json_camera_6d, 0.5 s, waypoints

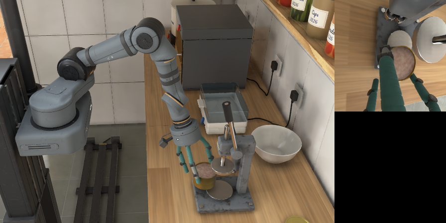R 115 220 1335, 30 89 35, 76 0 -65, 98. Camera 1020, 0 -82 -57
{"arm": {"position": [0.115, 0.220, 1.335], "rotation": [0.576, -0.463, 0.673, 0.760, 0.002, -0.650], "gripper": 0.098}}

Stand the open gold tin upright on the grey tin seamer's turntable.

{"arm": {"position": [0.161, 0.239, 1.320], "rotation": [0.576, -0.465, 0.672, 0.759, -0.001, -0.651], "gripper": 0.087}}
